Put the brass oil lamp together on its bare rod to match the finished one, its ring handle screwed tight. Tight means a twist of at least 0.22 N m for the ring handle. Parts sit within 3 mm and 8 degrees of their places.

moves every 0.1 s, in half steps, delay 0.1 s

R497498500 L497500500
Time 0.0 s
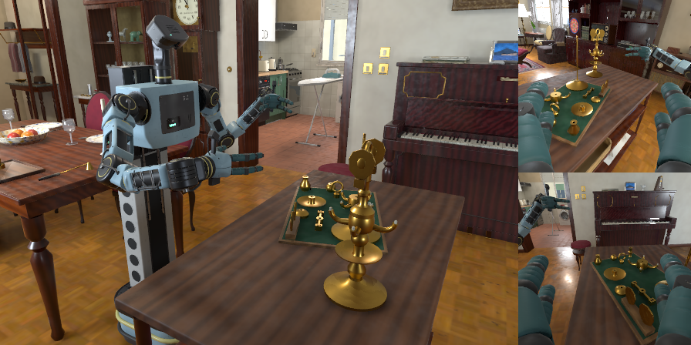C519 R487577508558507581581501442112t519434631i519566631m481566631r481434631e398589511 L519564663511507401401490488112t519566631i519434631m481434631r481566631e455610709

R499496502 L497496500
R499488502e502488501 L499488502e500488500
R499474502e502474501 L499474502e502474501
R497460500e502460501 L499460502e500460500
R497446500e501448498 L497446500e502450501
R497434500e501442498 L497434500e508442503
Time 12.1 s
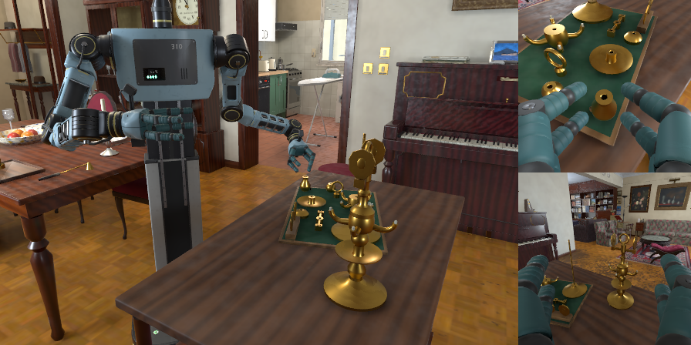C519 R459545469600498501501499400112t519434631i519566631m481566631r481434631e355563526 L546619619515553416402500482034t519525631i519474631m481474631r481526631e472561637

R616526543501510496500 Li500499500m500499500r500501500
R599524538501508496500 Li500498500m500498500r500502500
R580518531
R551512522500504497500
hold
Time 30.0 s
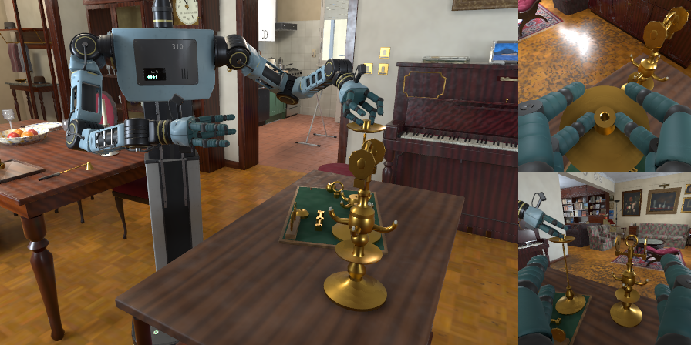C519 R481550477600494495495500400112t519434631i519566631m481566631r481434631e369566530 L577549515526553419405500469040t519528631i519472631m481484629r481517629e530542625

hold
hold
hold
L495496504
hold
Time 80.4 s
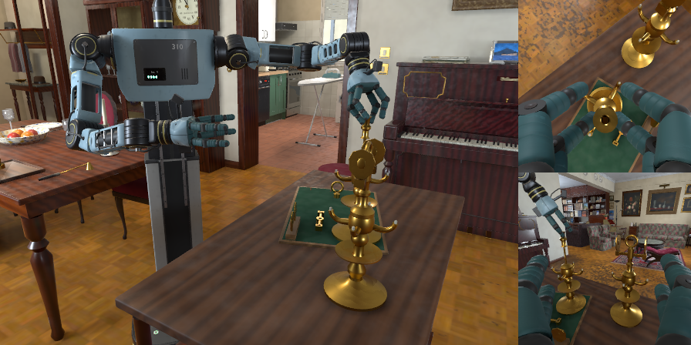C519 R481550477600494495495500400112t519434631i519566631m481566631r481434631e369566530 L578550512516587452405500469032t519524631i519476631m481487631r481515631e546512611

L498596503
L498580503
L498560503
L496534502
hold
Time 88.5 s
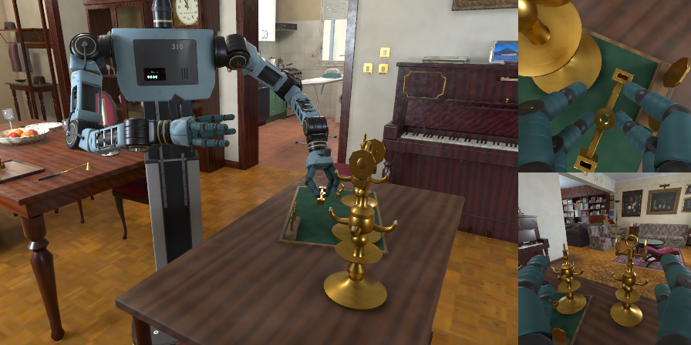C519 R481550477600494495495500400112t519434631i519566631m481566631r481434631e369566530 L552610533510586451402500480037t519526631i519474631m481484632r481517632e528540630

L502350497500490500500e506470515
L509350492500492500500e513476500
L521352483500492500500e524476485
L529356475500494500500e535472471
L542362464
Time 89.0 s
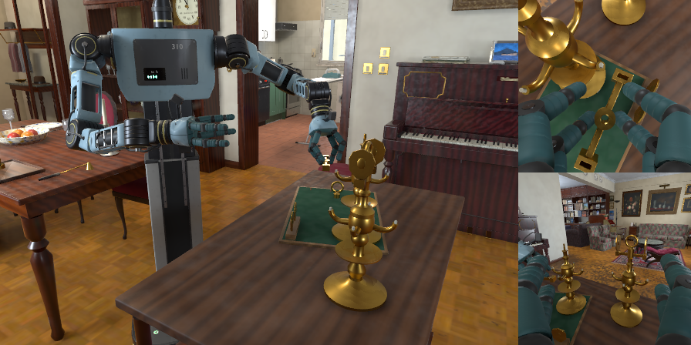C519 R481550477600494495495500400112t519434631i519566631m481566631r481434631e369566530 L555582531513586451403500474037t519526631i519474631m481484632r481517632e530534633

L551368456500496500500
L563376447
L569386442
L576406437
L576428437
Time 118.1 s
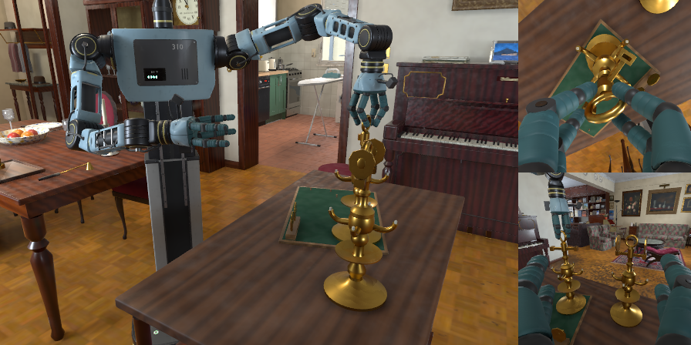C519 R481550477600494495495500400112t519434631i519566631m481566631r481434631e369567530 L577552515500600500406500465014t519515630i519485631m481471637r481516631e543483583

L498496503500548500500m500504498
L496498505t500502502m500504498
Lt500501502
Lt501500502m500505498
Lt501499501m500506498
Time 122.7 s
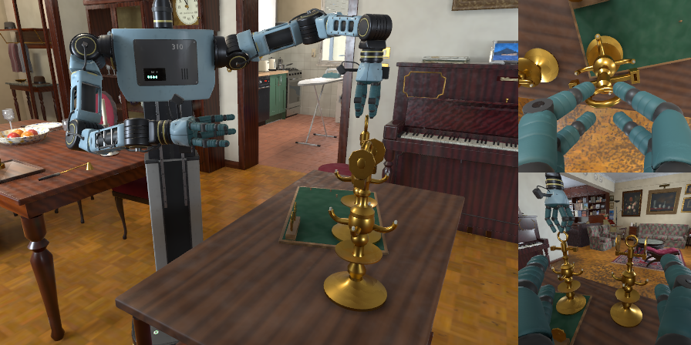C519 R481550477600494495495500400112t519434631i519566631m481566631r481434631e369566530 L575545517499600500539500592018t519516631i519482631m481483631r481518631e544487587

L447492550503452510500m500499500
L444502550501450511500
L444508550501450511500
L442510549501448511500
L443512547501448511500
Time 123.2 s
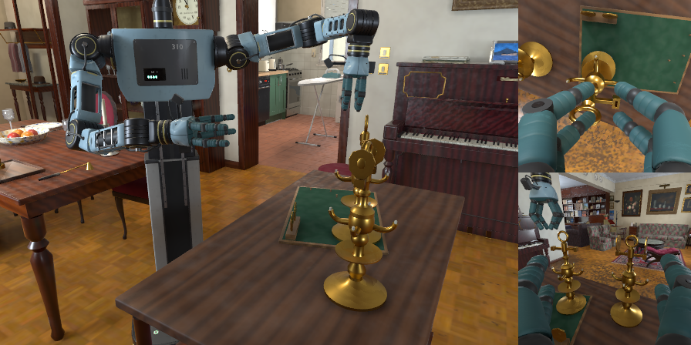C519 R481550477600494495495500400112t519434631i519566631m481566631r481434631e369566530 L566542525494600500509501600019t519517631i519482631m481482631r481518631e546492599

L442514546500448513500
L444520543499448512500
L444524540499448512500
L443532535499448512500
L444540527497448510500
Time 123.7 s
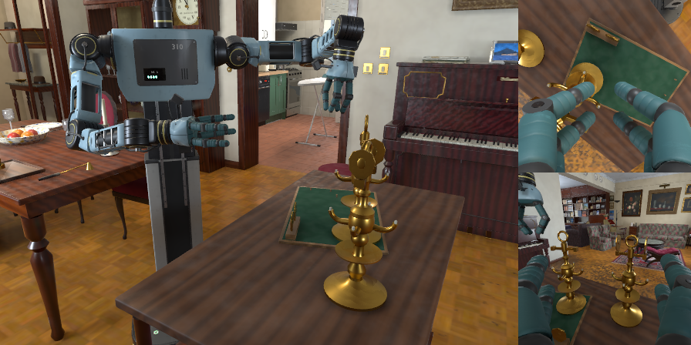C519 R481550477600494495495500400112t519434631i519566631m481566631r481434631e369566530 L556545534487599496475501597019t519517631i519482631m481482631r481518631e547509609

L443550519497448510500e477584530
L440560512496448509500
L440572502496448509500
L439586491496450509500
L439602474493450510500
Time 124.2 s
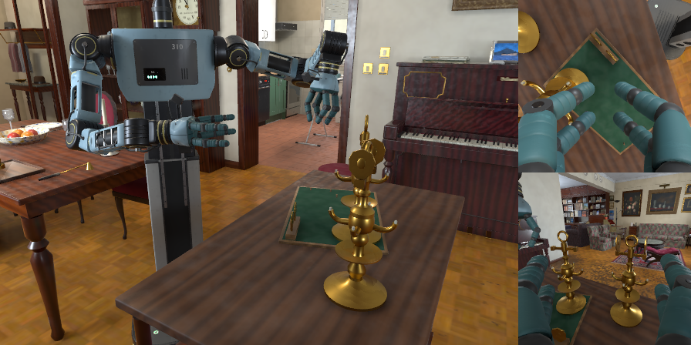C519 R481550477600494495495500400112t519434631i519566631m481566631r481434631e369566530 L545556537484598488443501582019t519518631i519482631m481482631r481518631e542527615

L439616461491452508500
L441624449492454507500
L444628445491454506500
L449632441491454506500
L453634439489454504500
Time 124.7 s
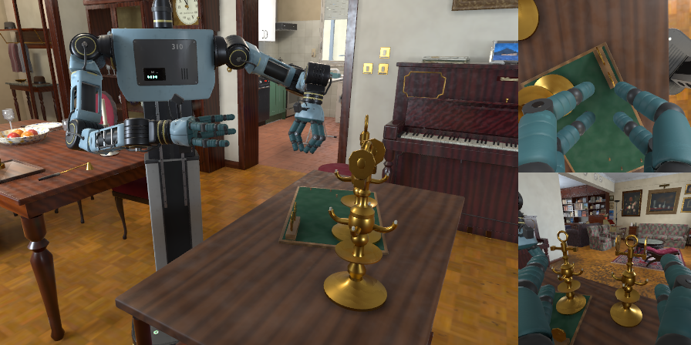C519 R481550477600494495495500400112t519434631i519566631m481566631r481434631e369566530 L534578529484597480419500559020t519518631i519482631m481482631r481518631e539535616

L461632440489452504500
L465628443488452503500
L475612453489456501500
L482590464490464500500
L489558479493476500500
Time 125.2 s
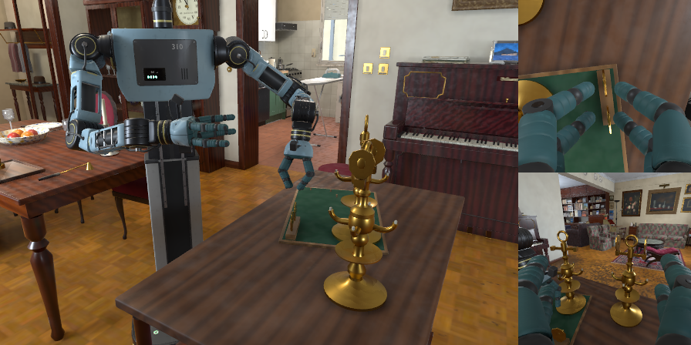C519 R481550477600494495495500400112t519434631i519566631m481566631r481434631e369566530 L527603517489595470405499531020t519518631i519482631m481482631r481518631e533547611

hold
hold
hold
hold
hold
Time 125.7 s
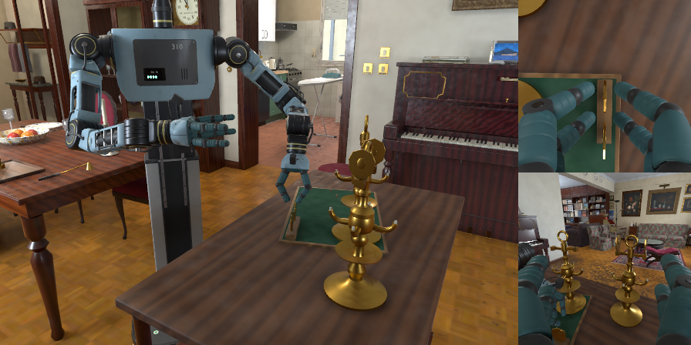C519 R481550477600494495495500400112t519434631i519566631m481566631r481434631e369566530 L526611515493594466402500521020t519518631i519482631m481482631r481518631e530551609

hold
hold
L500500500
hold
hold
L499498502
L499498502
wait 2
L495516494
L491536488
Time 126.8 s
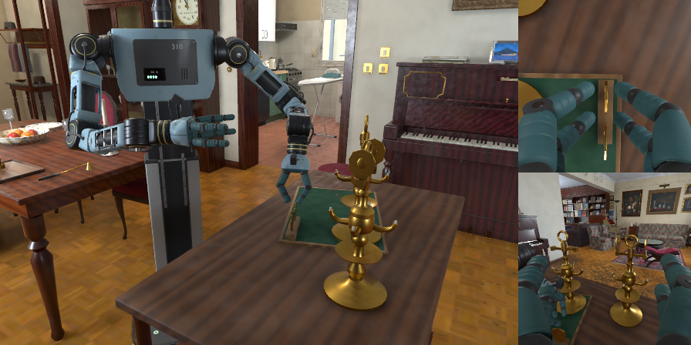C519 R481550477600494495495500400112t519434631i519566631m481566631r481434631e369566530 L527611514493594466402500521020t519518631i519482631m481482631r481518631e530552609

L491548483
L492550484
L494544485
L496534489
L495522494
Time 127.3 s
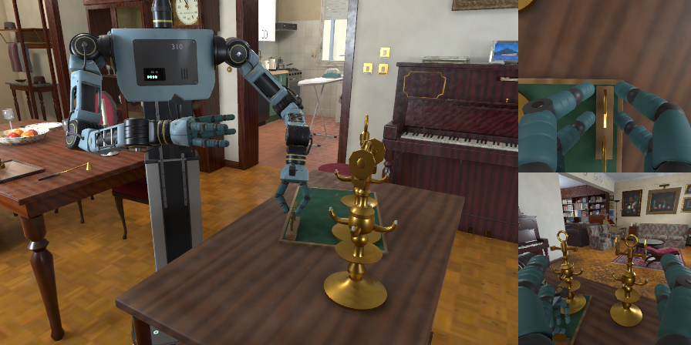C519 R481550477600494495495500400112t519434631i519566631m481566631r481434631e369566530 L526619511493594467402500521020t519518631i519482631m481482631r481518631e527556606

hold
hold
hold
hold
Lm500507500r500493500
Lm500512496r500488496
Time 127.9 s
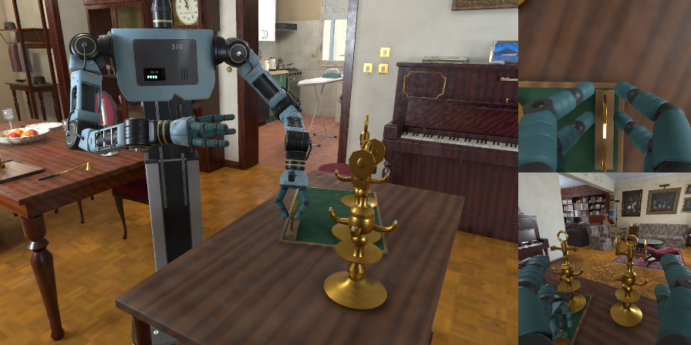C519 R481550477600494495495500400112t519434631i519566631m481566631r481434631e369566530 L525622510493594466402500521020t519518631i519482631m481482631r481518631e526557604

Lm500513496r500488496
Lm500513495r500488495
L499498502m500511496r500489496
Lm500512494r500489495
Lm500512494
hold
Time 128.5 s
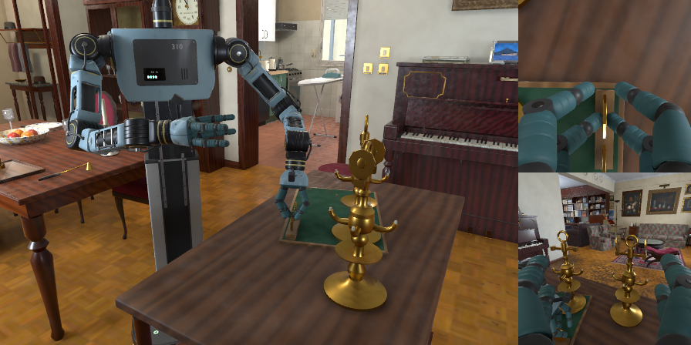C519 R481550477600494495495500400112t519434631i519566631m481566631r481434631e369566530 L525622510493594466402500521020t519518631i519482631m481492629r481508629e526557604

hold
L502470504500496500500
L504438508500492500500
L515402517500482500500
L525378527500472500500
L533366533500462500500e533452533
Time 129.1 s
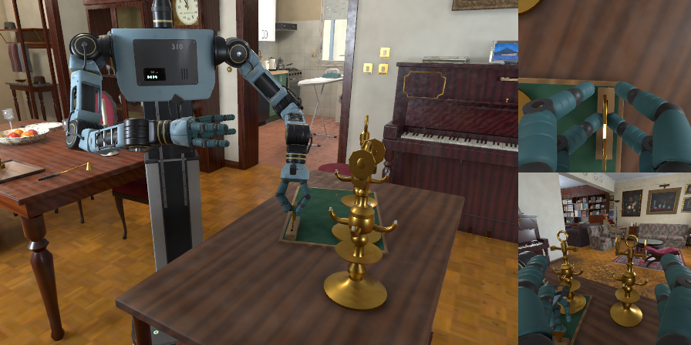C519 R481550477600494495495500400112t519434631i519566631m481566631r481434631e369566530 L526615511494594466401500517020t519518631i519482631m481493629r481508629e527555606

L538360536500458500500
L539358538502456501500
L539356538502454501500
L542356537503454500500
L542358537501452498500
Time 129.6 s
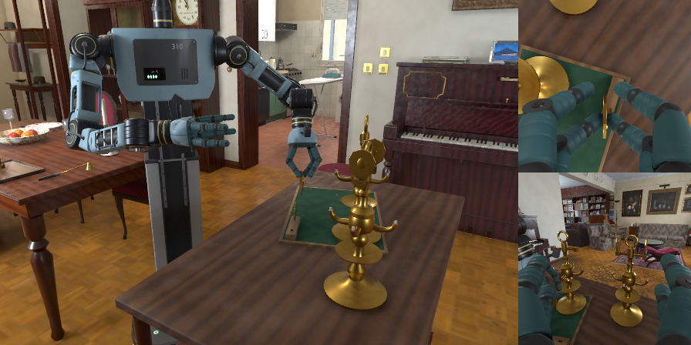C519 R481550477600494495495500400112t519434631i519566631m481566631r481434631e369566530 L534589518503594465400500490020t519518631i519482631m481493629r481508629e533546613

L544360534501452498500
L548362529500450500500
L553368520502448501500e537454468
L557376511502448501500e549420472
L560390498502448501500e553400470
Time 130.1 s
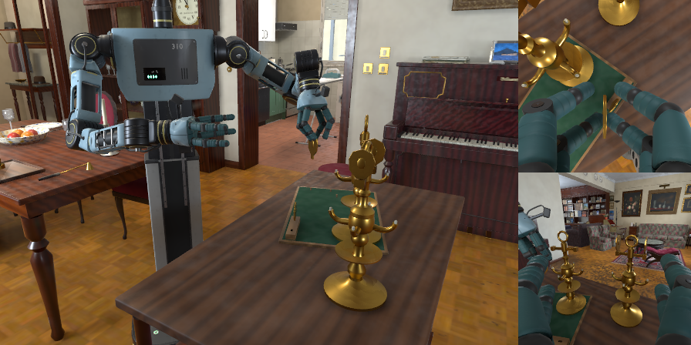C519 R481550477600494495495500400112t519434631i519566631m481566631r481434631e369566530 L544562523514594468409499459020t519518631i519482631m481493629r481508629e537541611

L561404486501448498500
L560426471500450500500e540396460
L562444459498452499500
L570462448498452499500
L577476436498452499500
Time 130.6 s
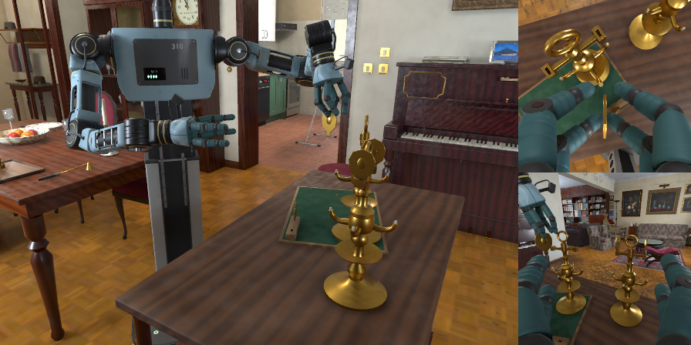C519 R481550477600494495495500400112t519434631i519566631m481566631r481434631e369566530 L556545520523594475427500431020t519518631i519482631m481493629r481508629e546522604

L575488429498450499500
L567494426500450497500
L558498434500450497500
L550500445500450497500
L539502462500454497500
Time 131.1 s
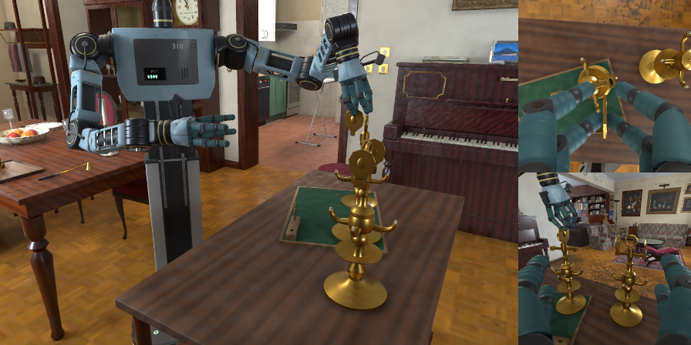C519 R481550477600494495495500400112t519434631i519566631m481566631r481434631e369566530 L571543507529594484454499411020t519518631i519482631m481493629r481508629e545524584

L528502476501462496500
L517502488501472496500
hold
hold
L497498500
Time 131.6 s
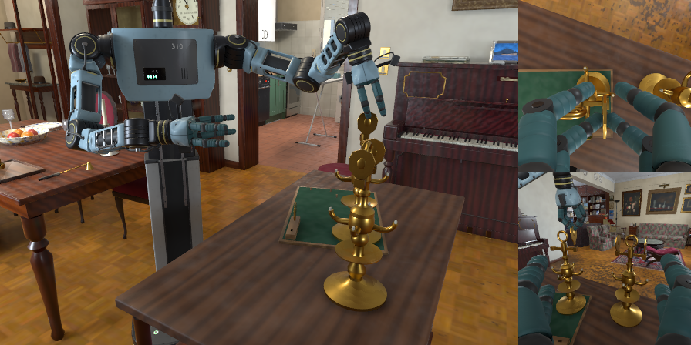C519 R481550477600494495495500400112t519434631i519566631m481566631r481434631e369566530 L578544502533594493478500403020t519518631i519482631m481493629r481508629e542524574

L496498502498500499500
hold
hold
hold
L497502500500498500500
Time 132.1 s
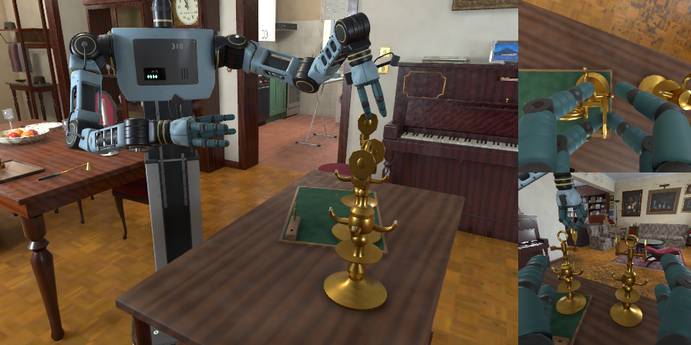C519 R481550477600494495495500400112t519434631i519566631m481566631r481434631e369566530 L578544502533594492478500402020t519518631i519482631m481493629r481508629e542525574

L497508500
L496514502500496500500
L496518502500498500500
L496522502
L496524502
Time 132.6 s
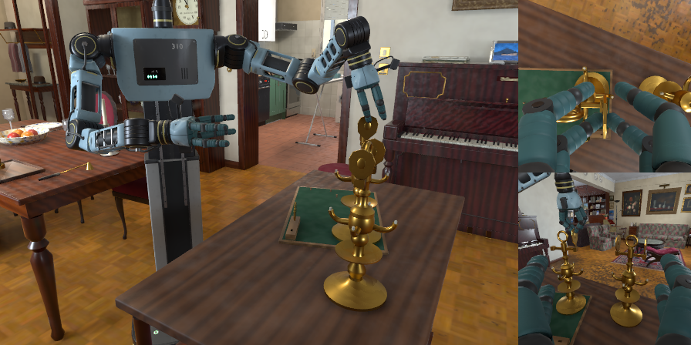C519 R481550477600494495495500400112t519434631i519566631m481566631r481434631e369566530 L578546502534594493480500402020t519518631i519482631m481493629r481508629e542525574

L496518502
hold
hold
hold
L498500503m500509496r500492496
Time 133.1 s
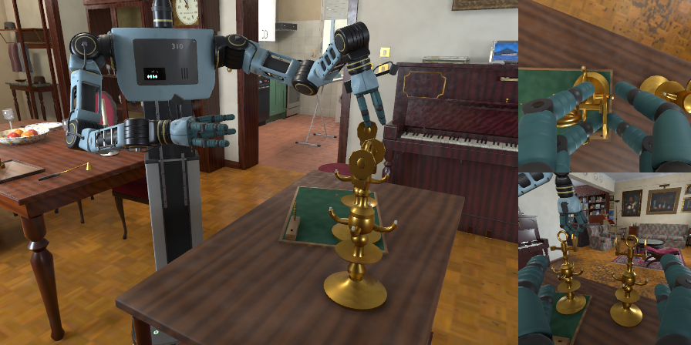C519 R481550477600494495495500400112t519434631i519566631m481566631r481434631e369566530 L578549502533594493480500402020t519518631i519482631m481493629r481508629e541527575

Lm500503499r500497499
Lt500501500i500499500m500499500r500501500
Lt500504500i500496500m500497500r500503500
Lt500502500i500498500m500497500r500503500
hold
Lm500494501r500505501
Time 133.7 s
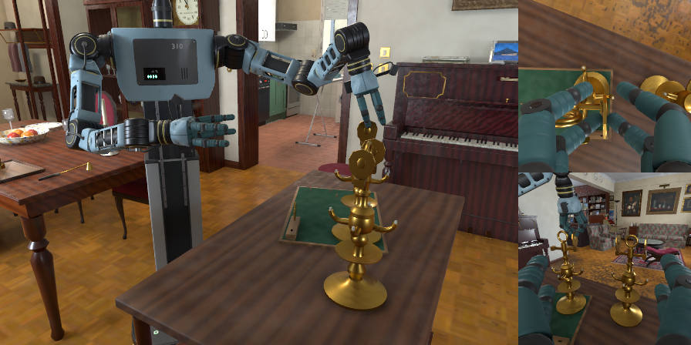C519 R481550477600494495495500400112t519434631i519566631m481566631r481434631e369566530 L578549502533594493480500402024t519520631i519480631m481490629r481511629e541527575

Lm500493501r500506501
L496496502m500493502r500507502
Lm500495501
L496490502m500496501r500504501
L496472502
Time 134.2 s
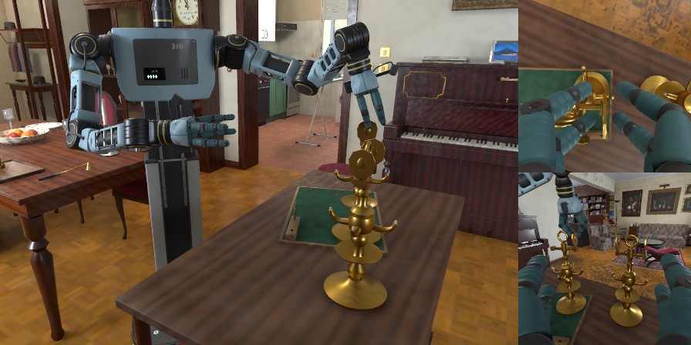C519 R481550477600494495495500400112t519434631i519566631m481566631r481434631e369566530 L578549502533594493480500402024t519520631i519479631m481483630r481517631e541527575

L495454504500502500500
L483448512500514500500
L469458524500526503500
L456474534502538504500e516492548
L450490539502546507500
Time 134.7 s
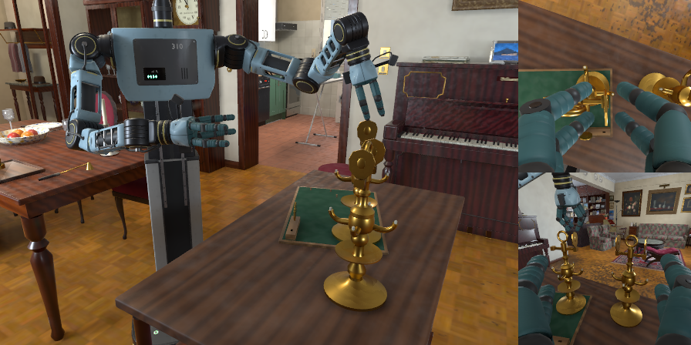C519 R481550477600494495495500400112t519434631i519566631m481566631r481434631e369566530 L576543503533594491475500403024t519520631i519479631m481480631r481520631e542525575

L444500543502550507500
L441508541504552508500e516484571
L438516541505552506500e516474578
L438524541505552506500
L437536543505552506500
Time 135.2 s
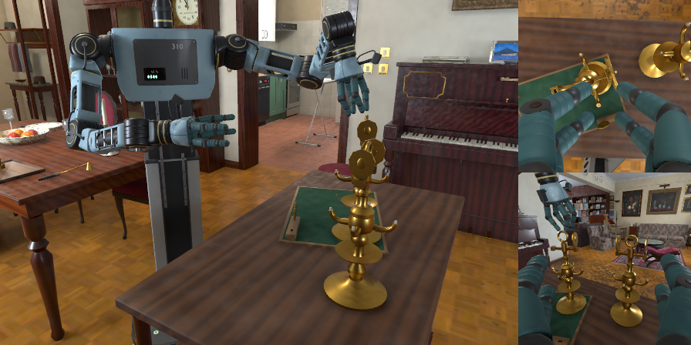C519 R481550477600494495495500400112t519434631i519566631m481566631r481434631e369566530 L566543510526595483445500416024t519520631i519479631m481480631r481520631e546523588

L436546544507552508500
L433560542507552508500
L431572540507552508500
L427588540507554508500
L424602540505554506500
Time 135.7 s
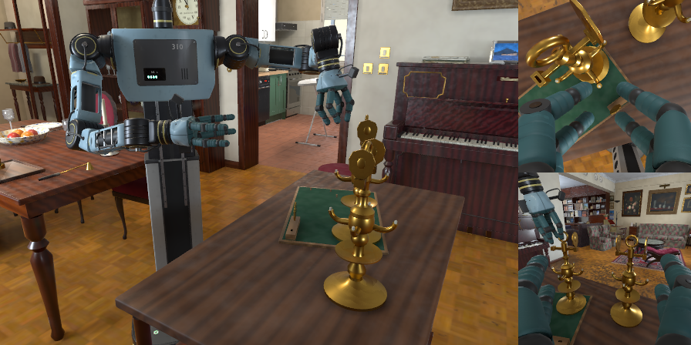C519 R481550477600494495495500400112t519434631i519566631m481566631r481434631e369566530 L554552518517597480420501439024t519520631i519480631m481480631r481520631e547512604

L425616538505552506500
L428626538506550505500
L432632536506550505500
L437634533506552505500
L442632529506552505500
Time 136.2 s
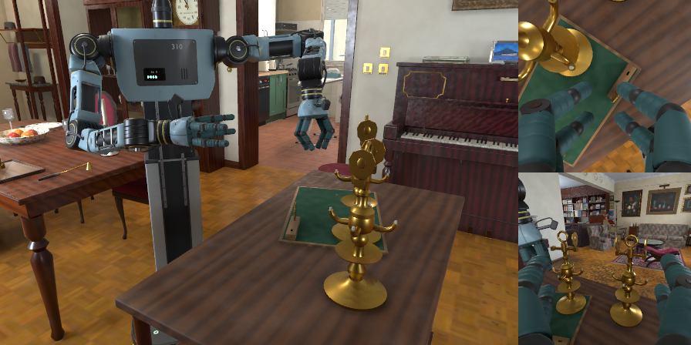C519 R481550477600494495495500400112t519434631i519566631m481566631r481434631e369566530 L541574525507598480405501470024t519520631i519480631m481480631r481520631e546501609

L449630524506552502500
L457626520507552500500
L465622516506550499500
L473604512506544499500
L481584508503536500500
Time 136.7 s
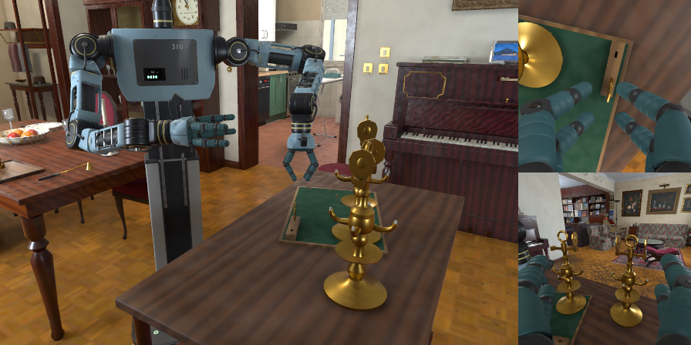C519 R481550477600494495495500400112t519434631i519566631m481566631r481434631e369566530 L532600529499599484400500505024t519520631i519480631m481480631r481520631e546516607

L488554506503524500500
hold
hold
hold
hold
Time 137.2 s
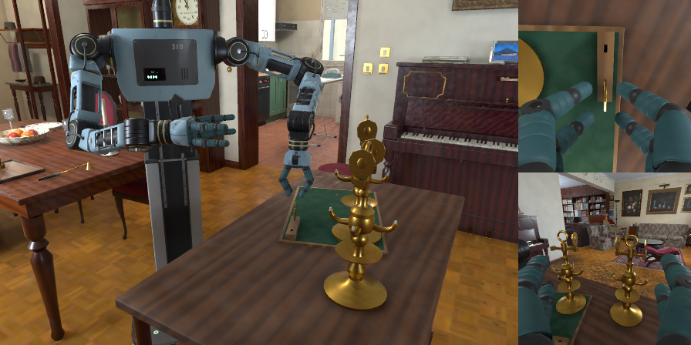C519 R481550477600494495495500400112t519434631i519566631m481566631r481434631e369566530 L530611530497599487402499521024t519520631i519480631m481480631r481520631e545525606

hold
L497518498
L496536495
L495550494
L495550494
L495544496
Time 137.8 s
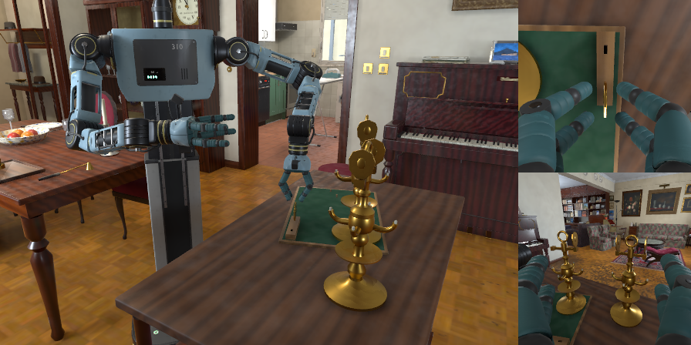C519 R481550477600494495495500400112t519434631i519566631m481566631r481434631e369566530 L530615529496599487402499521024t519520631i519480631m481480631r481520631e543530605

L495534496
L497522498
hold
hold
hold
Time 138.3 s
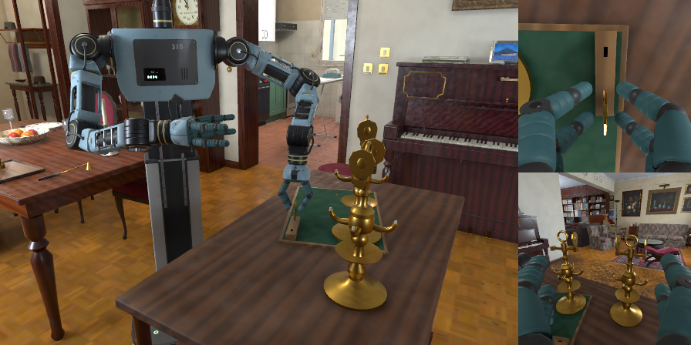C519 R481550477600494495495500400112t519434631i519566631m481566631r481434631e369566530 L529622528497599487402499521024t519520631i519480631m481480631r481520631e541535604

hold
Lm500507501r500493500
Lm500512497r500488497
Lm500512497r500488497
Lm500513495r500488496
Lm500511496r500489496
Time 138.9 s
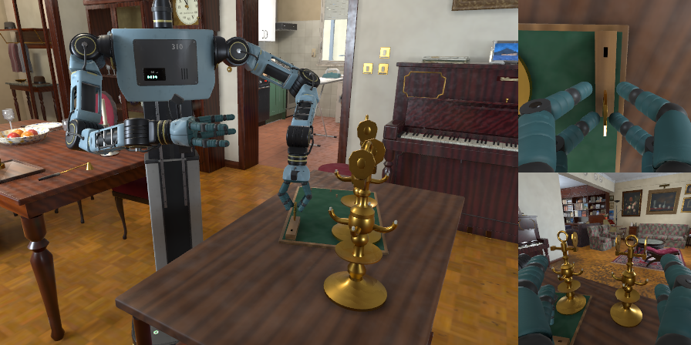C519 R481550477600494495495500400112t519434631i519566631m481566631r481434631e369566530 L529622528497599486402500521024t519520631i519480631m481489630r481511629e541535604

Lm500511496r500489496
Lm500512494r500489495
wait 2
L502470501498496499500
L504440501498490499500
L514404501500478500500
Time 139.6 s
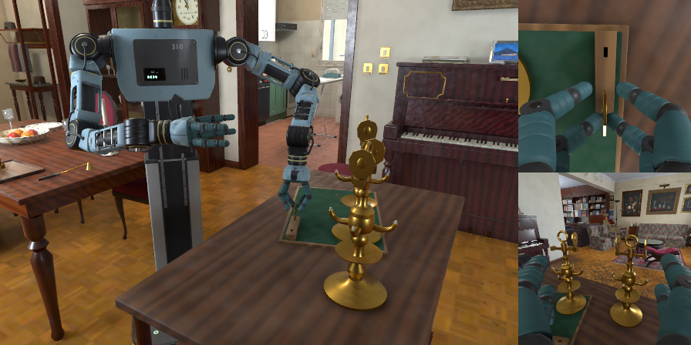C519 R481550477600494495495500400112t519434631i519566631m481566631r481434631e369566530 L529622528497599486402500521024t519520631i519480631m481493629r481508629e541535604

L523382500500466500500
L531370499500456500500
L534366498500452500500
L534366498502450501500
L534366498502450501500
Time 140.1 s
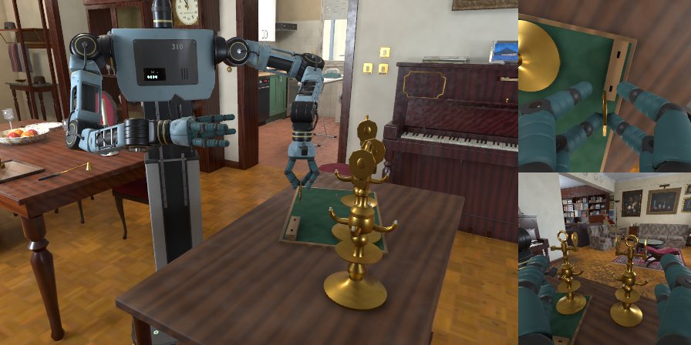C519 R481550477600494495495500400112t519434631i519566631m481566631r481434631e369566530 L534601528500599485400500499024t519520631i519480631m481493629r481508629e546519607

L536366500502448501500
L536368500502448501500
L537370501500448500500
L539374502500448500500
L540378503500448500500
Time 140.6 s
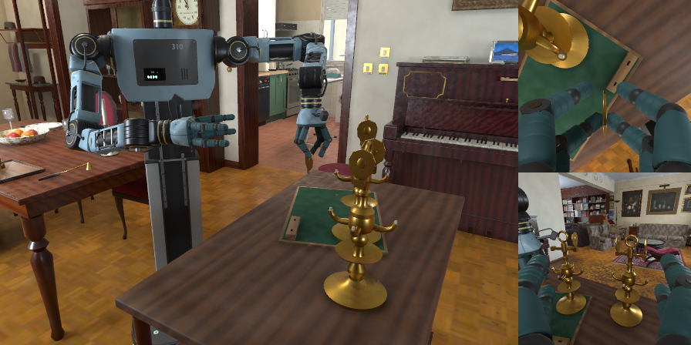C519 R481550477600494495495500400112t519434631i519566631m481566631r481434631e369566530 L542576527505599486406500466024t519520631i519480631m481493629r481508629e547502608

L543384503502448501500
L546392502502448501500
L548400504502448501500
L554412506500448500500
L558422507501448498500e503500487
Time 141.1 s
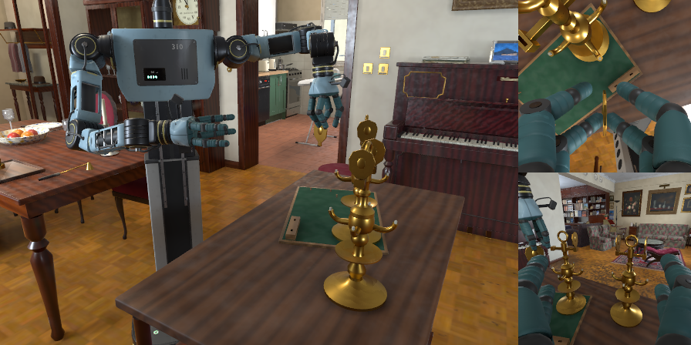C519 R481550477600494495495500400112t519434631i519566631m481566631r481434631e369566530 L551554527509599489423499436024t519520631i519480631m481493629r481508629e546496610

L565440507501450498500e501482483
L572456505501450498500e497464480
L580472504500450500500e496458479
L588486504500450500500e494454475
L593496503498452499500
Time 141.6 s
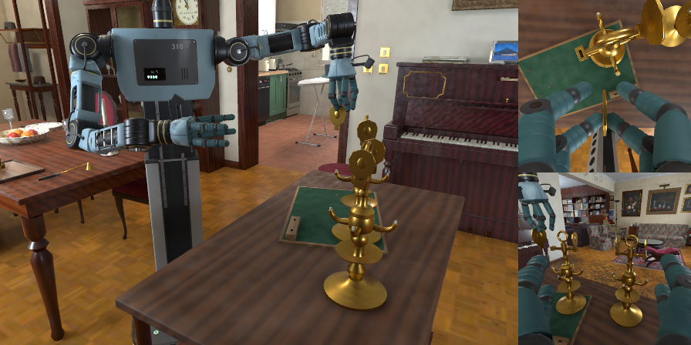C519 R481550477600494495495500400112t519434631i519566631m481566631r481434631e369566530 L564543527511599493449500414024t519520631i519480631m481493629r481508629e546493607

L592506502500454497500
L578508500500462497500
L560510501500472497500
L537506501500484497500
hold
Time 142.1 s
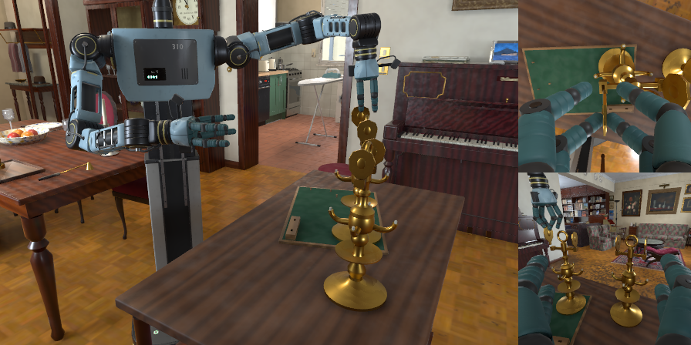C519 R481550477600494495495500400112t519434631i519566631m481566631r481434631e369566530 L581544527513599497476500403024t519520631i519480631m481493629r481508629e545487601

hold
hold
hold
hold
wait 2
L495496504
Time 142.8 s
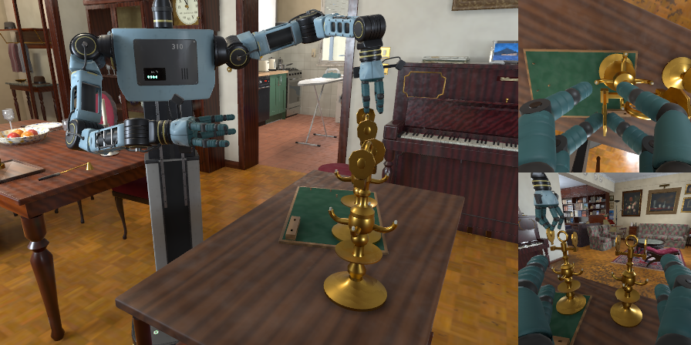C519 R481550477600494495495500400112t519434631i519566631m481566631r481434631e369566530 L584545527514599497479500402024t519520631i519480631m481493629r481508629e545486599

hold
hold
hold
L496502502500498500500
L496506502
L496512502
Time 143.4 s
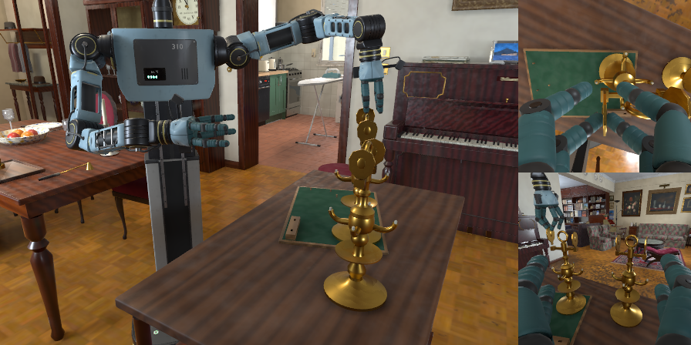C519 R481550477600494495495500400112t519434631i519566631m481566631r481434631e369566530 L583545527514599497480500402024t519520631i519480631m481493629r481508629e545486600

L496516502
L496520502
L496522502
L496518502
hold
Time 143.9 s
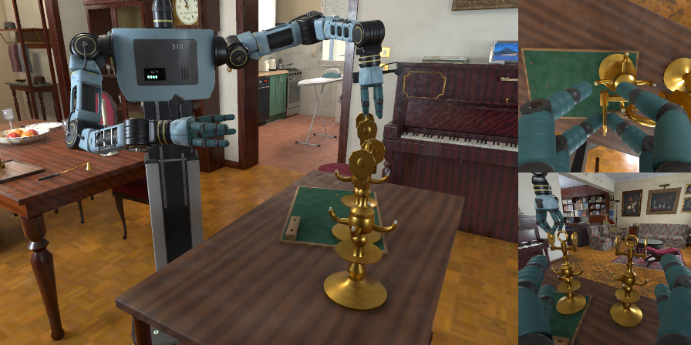C519 R481550477600494495495500400112t519434631i519566631m481566631r481434631e369566530 L583549527514599497480500402024t519520631i519480631m481493629r481508629e545487599

hold
hold
Lm500509496r500492496
Lm500503499r500497499
Lt500501500i500499500m500499500r500501500
Lt500504500i500496500m500497500r500503500
